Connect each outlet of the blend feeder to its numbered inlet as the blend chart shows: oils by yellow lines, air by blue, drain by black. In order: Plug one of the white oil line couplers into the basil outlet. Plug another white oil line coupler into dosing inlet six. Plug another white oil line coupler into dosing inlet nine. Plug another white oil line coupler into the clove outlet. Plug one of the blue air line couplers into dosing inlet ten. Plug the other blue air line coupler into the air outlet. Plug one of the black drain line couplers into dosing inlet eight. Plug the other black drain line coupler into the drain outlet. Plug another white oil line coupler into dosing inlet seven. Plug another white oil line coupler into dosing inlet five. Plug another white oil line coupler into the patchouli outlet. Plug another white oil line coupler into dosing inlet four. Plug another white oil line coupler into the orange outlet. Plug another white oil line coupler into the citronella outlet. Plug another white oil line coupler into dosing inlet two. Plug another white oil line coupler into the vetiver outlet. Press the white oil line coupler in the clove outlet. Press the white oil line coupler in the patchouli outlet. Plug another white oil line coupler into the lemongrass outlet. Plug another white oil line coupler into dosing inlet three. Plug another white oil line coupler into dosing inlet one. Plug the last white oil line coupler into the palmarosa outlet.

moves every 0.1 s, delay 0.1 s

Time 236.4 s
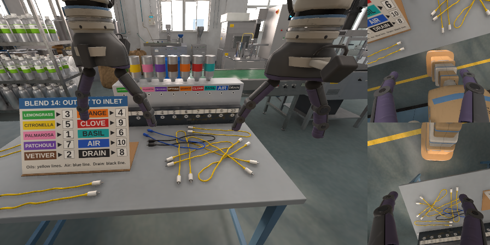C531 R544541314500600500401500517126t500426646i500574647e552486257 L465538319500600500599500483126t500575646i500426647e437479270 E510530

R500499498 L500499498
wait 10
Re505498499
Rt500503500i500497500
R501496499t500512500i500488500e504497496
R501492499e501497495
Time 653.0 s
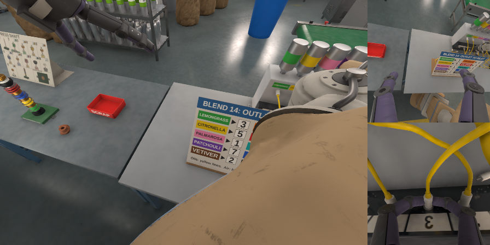C553 R637651364511596527408499539009t500486629i500512629e613539315 L465539324533581548594475478126t500575646i500426647e429487232 E455552

R501497504502500500500t500518488i500473480
R500497501
R500497500
hold
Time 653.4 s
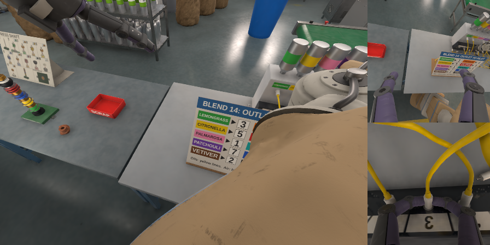C553 R636651364511595528408499539009t500486629i500512629e613539314 L465539324533582548594475478126t500575646i500426647e428487232 E455552

hold
hold
R500498498
hold
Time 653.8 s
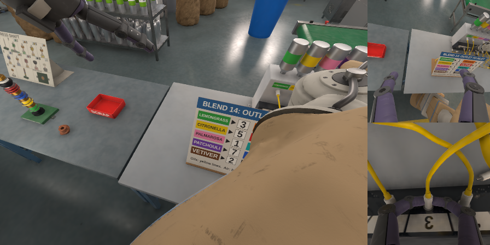C553 R636651364511595528408499539009t500486629i500512629e613538314 L465538324533581548594475478126t500575646i500426647e428487231 E455552

R500498499500500500500
hold
hold
R500498498
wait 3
Rt500512493i500481489
Rt500503499i500494498
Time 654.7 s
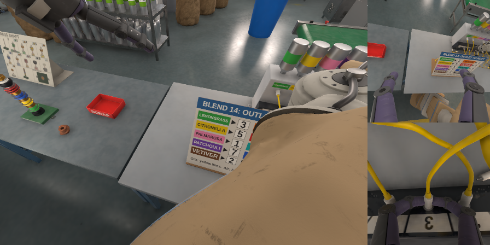C553 R636651363511595528408499539009t500486629i500512629e613538313 L465538324533582548594475478126t500575646i500426647e428487231 E455552

Rt500498500i500501500
Rt500497500i500503500
Rt500494500i500506500
Rt500493500i500508500
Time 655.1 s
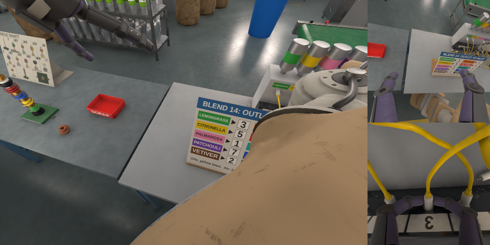C553 R636651363511595528408499539014t500484629i500515630e613538313 L465538324533581548594475478126t500575646i500426647e428487231 E455552

Rt500495501i500508501
Rt500498501i500504501
hold
Rt500501500i500499500
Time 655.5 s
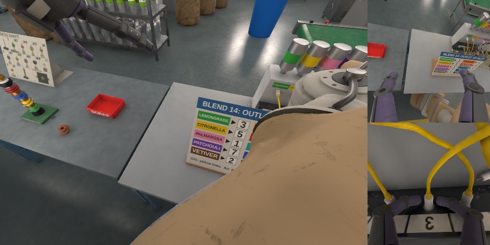C553 R636651363511595528408499539027t500478630i500522631e613538313 L465538324533582548594475478126t500575646i500426647e428487231 E455552

R499495497i500499500
R498487490
R499476482499499500500
R500460478497497500500
R501448481495494501500
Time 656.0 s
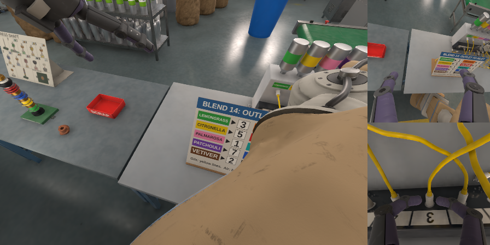C553 R636647360511595528408499539026t500479630i500521630e614533309 L465538323533582548594475478126t500575646i500426647e428487231 E455552

R500441488495493502500
R496441496495495502500
R485445505496497502500
R472454513497498502500
